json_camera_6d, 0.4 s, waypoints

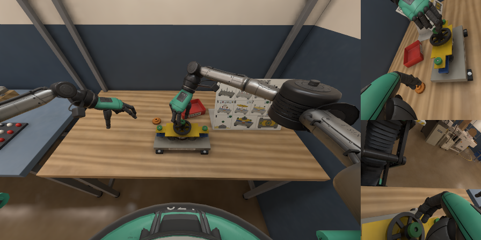R 9 -1 562, 2 67 75, -67 57 -49, 34, tips 15 21 124, 24 71 125, 6 70 125, -10 41 60, -21 40 55. L -265 4 545, 0 67 75, -83 42 -37, 96, tips 15 12 123, 24 -105 124, 6 -106 125, -10 -40 66, -22 -39 60. Base. Head 0 47. Camera 606, 0 -66 -75
{"right": {"position": [0.009, -0.001, 0.562], "rotation": [0.746, 0.486, -0.456, -0.666, 0.565, -0.487], "gripper": 0.034, "thumb": [0.015, 0.021, 0.124], "index": [0.024, 0.071, 0.125], "middle": [0.006, 0.070, 0.125], "ring": [-0.010, 0.041, 0.060], "little": [-0.021, 0.040, 0.055]}, "left": {"position": [-0.265, 0.004, 0.545], "rotation": [0.561, 0.617, -0.552, -0.828, 0.418, -0.374], "gripper": 0.096, "thumb": [0.015, 0.012, 0.123], "index": [0.024, -0.105, 0.124], "middle": [0.006, -0.106, 0.125], "ring": [-0.010, -0.040, 0.066], "little": [-0.022, -0.039, 0.060]}, "base": [0.000, 0.000, 0.000], "head": [0.001, 0.821]}

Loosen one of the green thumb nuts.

{"right": {"position": [0.010, -0.001, 0.563], "rotation": [-0.007, 0.746, -0.666, -1.000, 0.003, 0.015], "gripper": 0.034, "thumb": [0.015, 0.022, 0.124], "index": [0.024, 0.072, 0.126], "middle": [0.006, 0.072, 0.126], "ring": [-0.010, 0.041, 0.065], "little": [-0.020, 0.038, 0.058]}, "left": {"position": [-0.265, 0.004, 0.545], "rotation": [0.561, 0.618, -0.551, -0.828, 0.418, -0.374], "gripper": 0.096, "thumb": [0.015, 0.012, 0.123], "index": [0.024, -0.106, 0.124], "middle": [0.005, -0.106, 0.125], "ring": [-0.010, -0.040, 0.066], "little": [-0.022, -0.039, 0.060]}, "base": [0.000, 0.000, 0.000], "head": [0.001, 0.819]}
